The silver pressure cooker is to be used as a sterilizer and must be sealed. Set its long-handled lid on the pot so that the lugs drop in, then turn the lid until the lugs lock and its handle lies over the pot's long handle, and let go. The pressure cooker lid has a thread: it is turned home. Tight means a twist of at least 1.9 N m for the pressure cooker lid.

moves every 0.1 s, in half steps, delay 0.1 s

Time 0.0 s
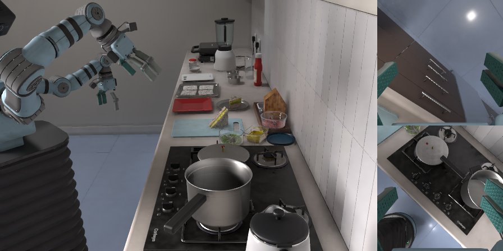C522 R464569531553579531562488423120e400547470 L397647689500600500434500575120e354608651

hold
R502500499
R514496495501496496500
R534492488500492490500
R557492479502490484500
R578496468501488478500
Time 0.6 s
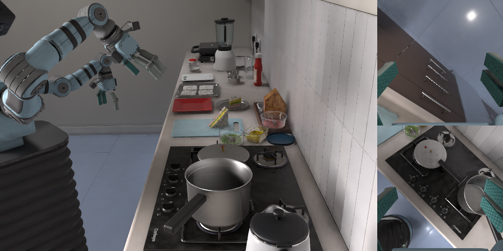C522 R469567529555576533565485425120e402550469 L397647689500600500434500575120e354608651

R596506460500488473500
R612522454497488472500
R619546453492490475500
R624576459486492480500
R618606474481494487500e569604552
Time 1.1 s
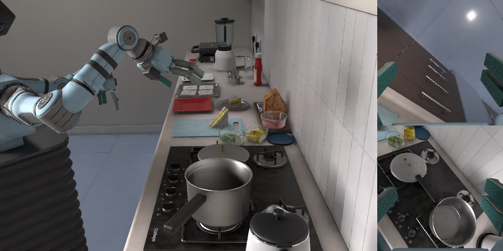C522 R497575518565564541570470436120e418573470 L397647689500600500434500575120e354608651

R607634494475492494500e565606570
R588656520469488499500e559600585
R567670545466482506500e551592595
R541666568465476510500
R517654582466472512500
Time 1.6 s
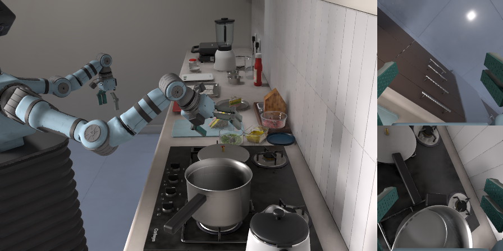C522 R521615522558573536580458457120e435600490 L397647689500600500433500575120e354608651

R497636586468470513500
R484614582470470511500
R481586569477474511500
R484554548484482508500
R489528526491490504500
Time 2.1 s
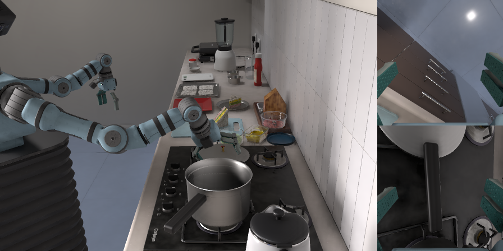C522 R520647544539587529592461493120e440613516 L397647690500600500434500575120e354608651

hold
R498502501
hold
hold
R505518505500500500460
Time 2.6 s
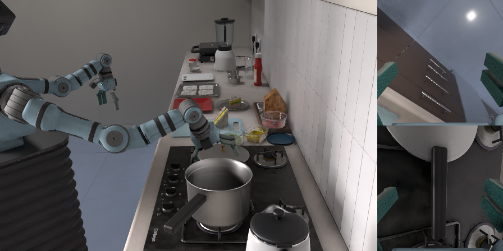C522 R519648545539588529592461495120e440614517 L397647689500600500434500575120e354608651

R512536511500500500460
R516540512500500500460
R516536510500500500460
R515528508500502498461
R510522509
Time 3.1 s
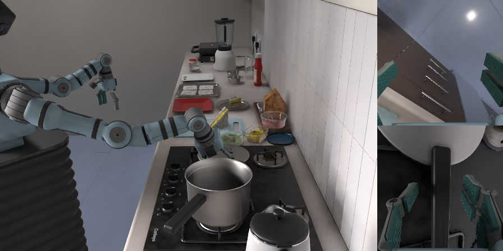C522 R522657547538588529592462495062e441612522 L397647689500600500433500575120e354608651

hold
R502502500
hold
R500500500500500500479
hold
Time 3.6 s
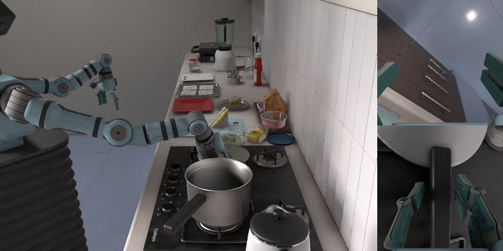C522 R523659548539587529592461494046e441611524 L397647689500600500434500575120e354608651

hold
hold
hold
R492500500500506500492
R481500501500514500500
R468500504500520500500
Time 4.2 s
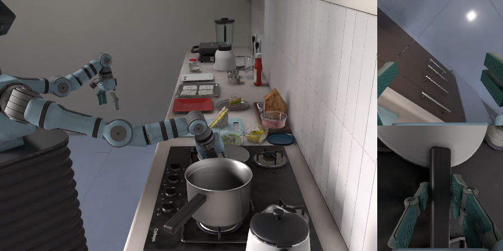C522 R523659548539587528592461492033e441613523 L397647689500600500434500575120e354608651

R459500506500522500500
R454500509500524502500
R454500511500526502500
R455500514500528502500
R460500513500526502500
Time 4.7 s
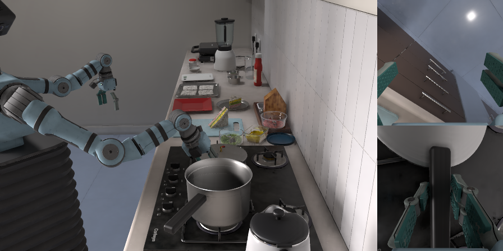C522 R513659550546587518587460471033e433626516 L397647689500600500433500575120e354607651

R466500514500522502500
R470500513500520502500
R475500510500516502500
R481500510500512502521
R488500505
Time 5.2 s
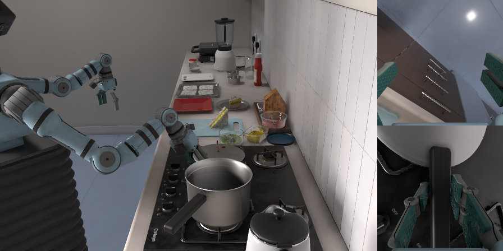C522 R504659553549587507579460453033e429632518 L397647689500600500434500575120e354608651

hold
hold
R502498500501500502500
R502498500504500507500
R503496503507500514500
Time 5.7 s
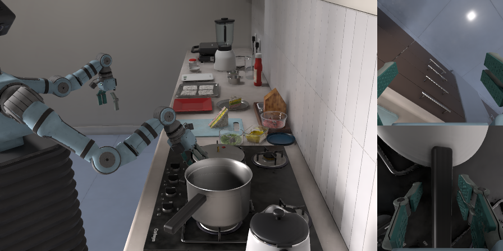C522 R502659553548588506578461451054e429633519 L397647689500600500434500575120e354608651

R505492505510500519500
R508490508513500524500
R510492511514502526500
R511490515514502526500
R511492515513500522500
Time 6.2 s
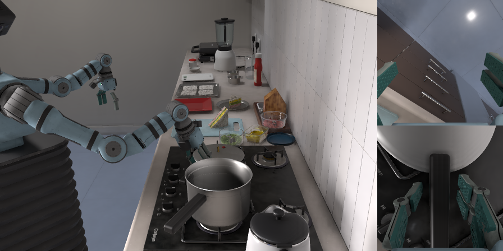C522 R504658555530594515583482448054e435624524 L397647689500600500433500575120e354608651

R510494517510500517500
R511496521507500512500
R511498523502500507500
R509498515
R503498505
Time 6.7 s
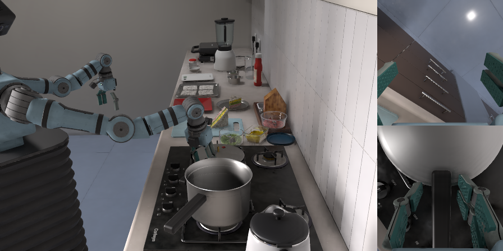C522 R507657560514596523585501447054e441610533 L397647689500600500434500575120e354608651

hold
hold
R502500499500500500490
R504500499
R502498499500500500460
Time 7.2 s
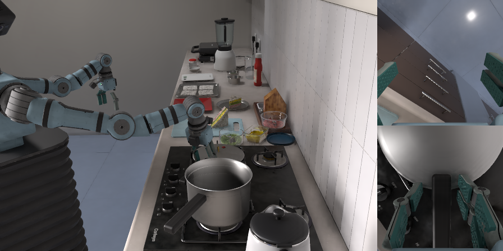C522 R508657561514596523585500447050e442608534 L397647689500600500434500575120e354608651

R500498500500500500460
R500500500500500498465
hold
R500500500500500500500
hold
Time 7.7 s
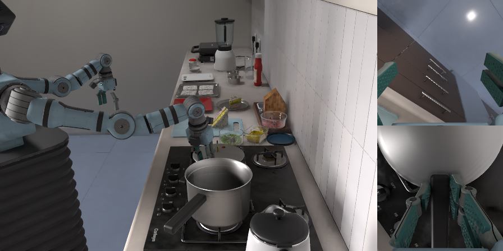C522 R508657561515596523585500447030e442609534 L397647689500600500434500575120e354608651

hold
hold
R500484500
R500466500
R500448500
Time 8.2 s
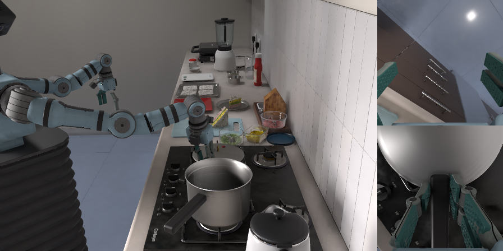C522 R508655561514596522585500447030e442608534 L397647689500600500433500575120e354608651

R498438500
R498442500
R500454500
R500470500
hold
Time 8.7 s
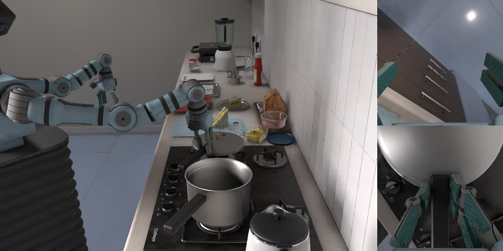C522 R508642561514596523585500447030e443603535 L397647689500600500434500575120e354608651

hold
hold
R500496500502500499500
hold
R498492500 L498494500
R498480500e500486498 L498484500e500486500
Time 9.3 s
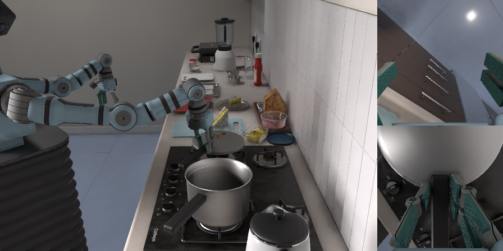C522 R508642561514596523585500447030e443602534 L397647689500600500434500575120e354608651

R500464500502500499500e500468498 L498468500e500468500
R500448502e500454500 L498454500e500454500
R496442499e500452500 L496446499e500450500
R498444500e500452500 L496446499e500450500
R498448500e500452500 L498450500e500452500
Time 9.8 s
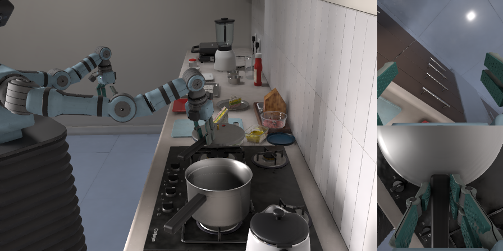C522 R508632561514596523585500447030e443593534 L397637689500600500434500575120e354599651

R498452500e500454500 L498454500e500454500
R500454500e500456500 L500458500e500456500
R500456500e500458500 L500460502e500458500
R498466500e499466498 L498470501e498466500
Re499484498 L496486499e498482500
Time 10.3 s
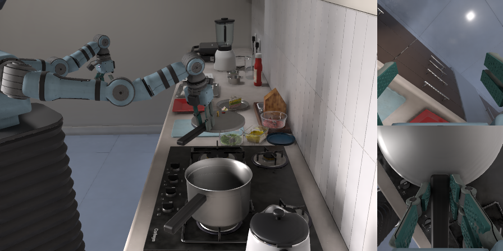C522 R508620561514596523585500447030e443581535 L397625689500600500434500575120e355586652

L498496500
hold
hold
hold
R497492479
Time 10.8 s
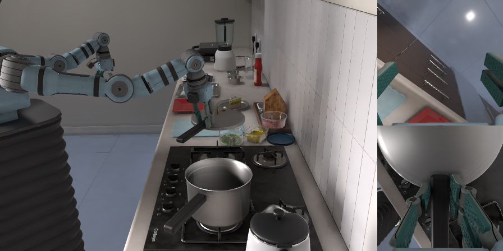C522 R508618561514596523585500447030e443579534 L397623689500600500434500575120e354584651

R495490455
R493490436502504499500
R492492424500504500500
R491492413500504500500
R489490404500504500500
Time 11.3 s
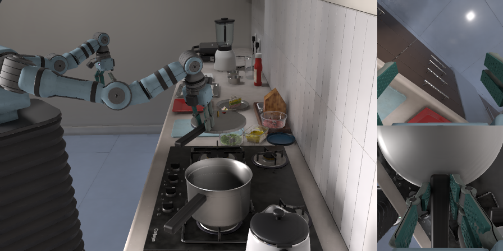C522 R507617548515596523584500446030e443582524 L397623689500600500434500575120e354584651

R488488398500506500500
R487488396
R485488393500506500500
R485488395498506500500
R486490400498506500500
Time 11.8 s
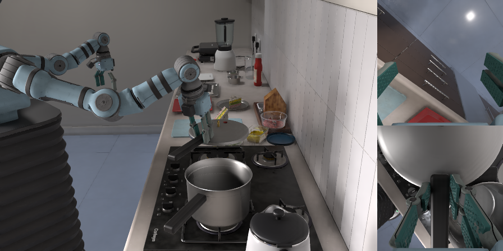C522 R505616521516596524582500442030e439582503 L397623689500600500434500575120e354584651

R486492400
R484494407498506500500
R484498416498506500500
R486502422498506500500
R486506431
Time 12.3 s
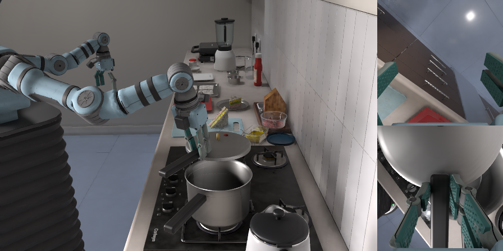C522 R501615495517596522579500439030e434576487 L397623689500600500434500575120e354584651

R488512439500504500500
R490516448500504500500
R490518458498504500500
R491520469498504500500
R495522480
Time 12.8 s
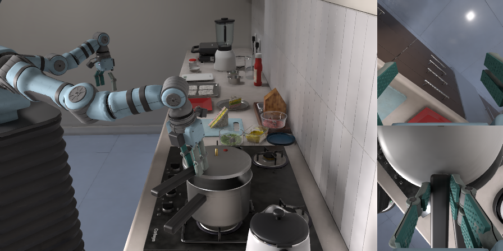C522 R498621479517596522577500436030e430573482 L397623689500600500434500575120e354584651

R498520491
R499514498
R500508502
R498504501
hold
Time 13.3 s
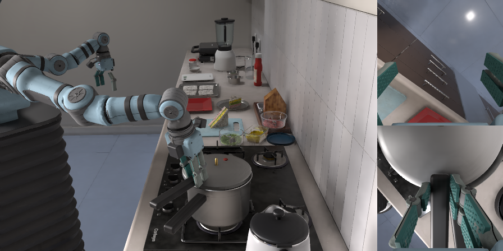C522 R498625477518596522576501436030e430574482 L397623689500600500434500575120e354584651

R498500500498500501500
hold
hold
R498502501498500501515
hold
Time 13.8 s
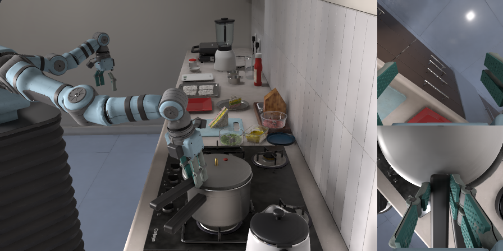C522 R498625477518596522576500435030e430574482 L397623689500600500434500575120e354584651

hold
hold
R498498500498500500510
R495498495493502502500
R493496488488502505500
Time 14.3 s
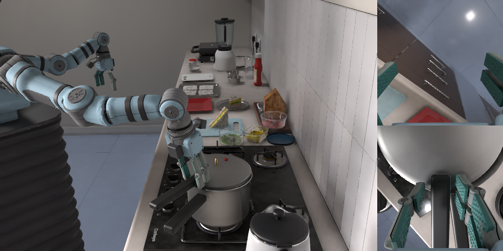C522 R498626477518596520576500435053e430575481 L397623689500600500434500575120e354584651

R489496485484502508500
R486498482477504509500
R485500484473504510500
R485500486468504511500
R488500491467504510500
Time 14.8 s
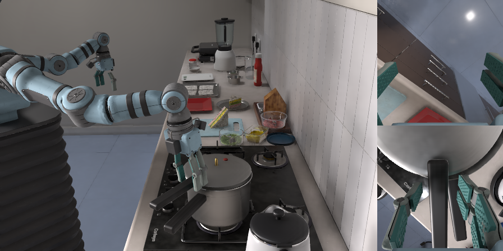C522 R495625472510599499574492434055e430576482 L397623689500600500434500575120e354584651

R491502494465504508500
R494504499466504504500
R496504501467504502500
R498504501469504501500
R499504504471504499500
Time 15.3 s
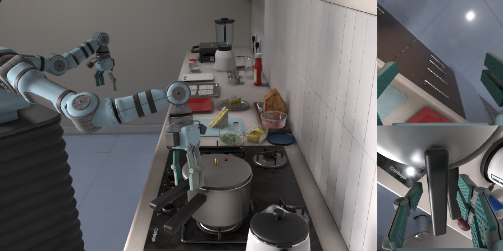C522 R493626471506595471572476435055e431581485 L397623689500600500434500575120e354584651

R499504504476504498500
R497502503480504497491
R497502503482502498500
R500502502486502499500
R500502500492502498500
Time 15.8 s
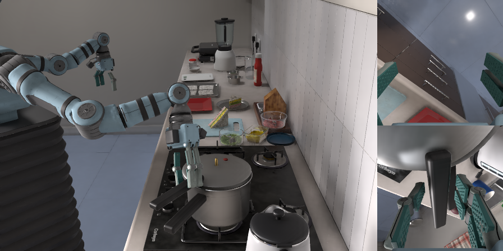C522 R493626472507586449569459441046e431588490 L397623689500600500434500575120e354584651

hold
hold
R498500500500500500460
R498500500500500500460
R500498500500500500460
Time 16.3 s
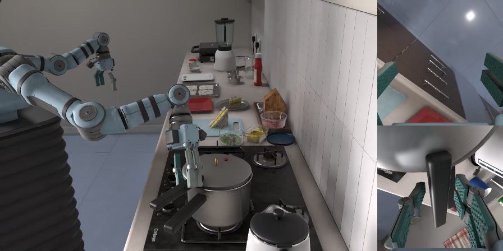C522 R493627472507585447569457441044e431589490 L397623689500600500434500575120e354584651

R500498500500500500466
R500498500500498500500
R505496495500494500500
R511496490500486500500
R518494486500478500500
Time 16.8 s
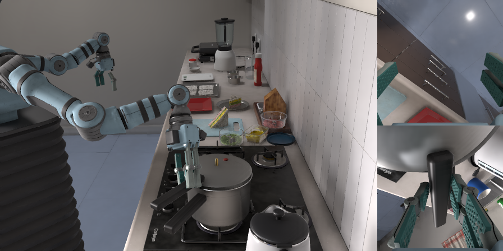C522 R494627472508585447570458442034e431588490 L397623689500600500434500575120e354584651

R525494483500472500500
R530494481500468498500
R533496482500464498500
R537496482500462498500
R539496483500462498500
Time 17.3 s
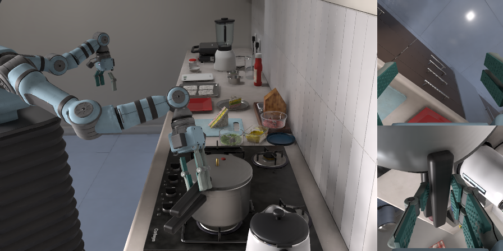C522 R501626467521585451583458463034e430585485 L397623689500600500434500575120e354584651

R539496485499464498500
R538496489499464498500
R537496493500466498500
R532496494500470498500
R530496495499474498500
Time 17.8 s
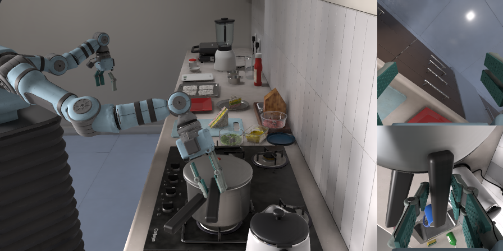C522 R512627463536585462591459495034e431583486 L397623689500600500434500575120e354584651

R525494498499478498500
R519494499499484498500
R515496499500488498500
R508496500500494498500
hold
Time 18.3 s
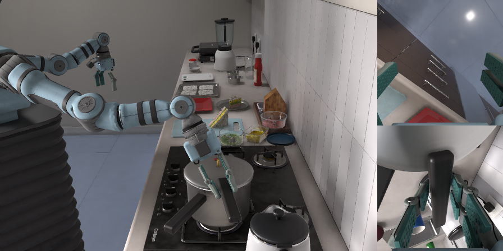C522 R517626462542585468591459509034e433582489 L397623689500600500434500575120e354584651

hold
hold
R500498494500498498500
R500500490500496500500
R500502492
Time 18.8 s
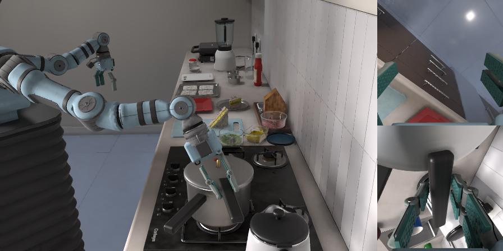C522 R517626461543585470590458511034e434581489 L397623689500600500434500575120e354584651

R499502496
R499502498
hold
hold
R492502498499506498500
R484502498499514498500
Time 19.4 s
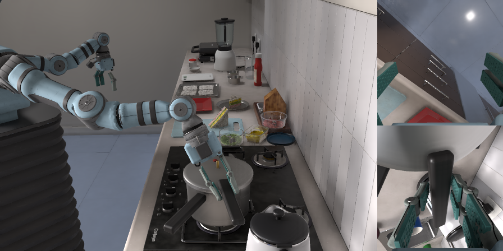C522 R517627460543585469590458511034e433581488 L397623689500600500434500575120e354584651

R476500498500520500500
R469500501500526500500
R466500504500528500500
R465500508500530502500
R463500509501530502500
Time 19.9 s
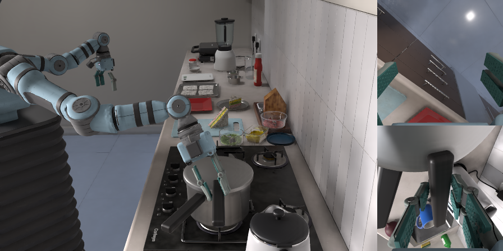C522 R511627460537584460590457492034e429582484 L397623689500600500434500575120e354584651

R464500512501530502500
R466500512501528502500
R470500513502526500500
R474500512502524500500
R481500512502518500500
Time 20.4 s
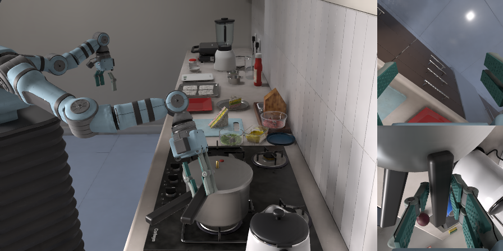C522 R502627462524584452584457468034e428583483 L397623689500600500433500575120e354584651

R485500511501514502500
R487500509501512502500
hold
hold
R498500501500500500500
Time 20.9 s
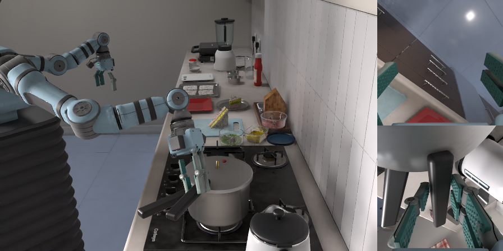C522 R498627464517585450580458457034e429585485 L397623689500600500434500575120e354584651

hold
hold
R500500500500498500514
hold
hold
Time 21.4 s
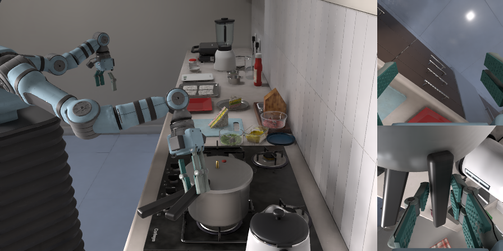C522 R498627464517585450580458456034e429585485 L397623689500600500434500575120e354584651

hold
R500500500502500500540
R497500503506502501540
R493498504512502501540
R490498506518504500540
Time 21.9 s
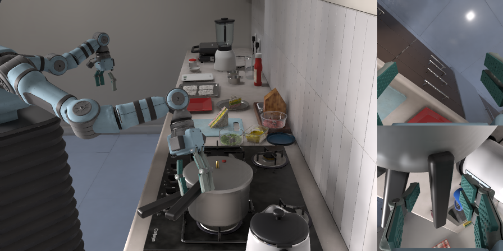C522 R498627465517586451580459456072e429584484 L397623689500600500434500575120e354584651

R488498507524506502533
R485500509528506505500
R485502509532506506500
R488510507532508504500
R490518506530508503500
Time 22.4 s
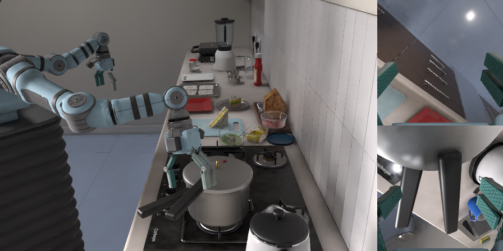C522 R495627467512595471578473444118e428578480 L397623689500600500434500575120e354584651

R493522502526506502500
R496526501522504503500
R499526498518504502500
R500526500514504501500
R500520500512504501500
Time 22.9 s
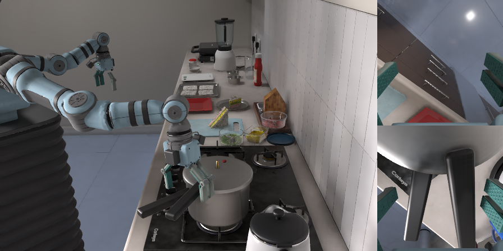C522 R493634467508599494576490435120e430578482 L397623689500600500434500575120e354584651

R500516500508502500500
R500508502
hold
hold
R500500500500500500460
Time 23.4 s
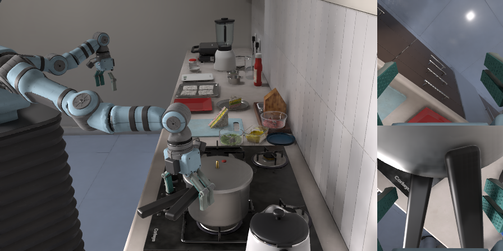C522 R493637467508600500575495434120e431579485 L397623689500600500434500575120e354584651

R500500500500500500460
R500500500500500500460
R499500498500500500460
R498500500500500500460
R502502500500500500460
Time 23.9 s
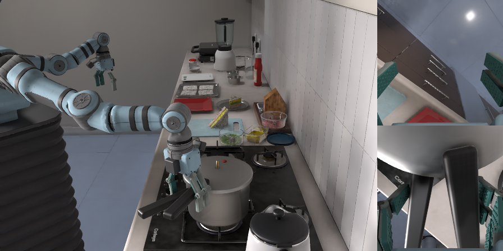C522 R493637467507600501575495434075e431579485 L397623690500600500434500575120e354584651

R504504499500500500460
R507506498498500500460
R507506498499502498461
hold
R507504498499500498500
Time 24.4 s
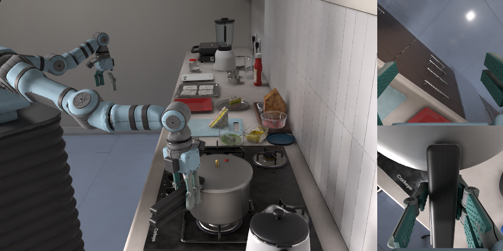C522 R492637468506600501575496434035e432579485 L397623690500600500434500575120e354584651

hold
hold
hold
hold
hold
hold
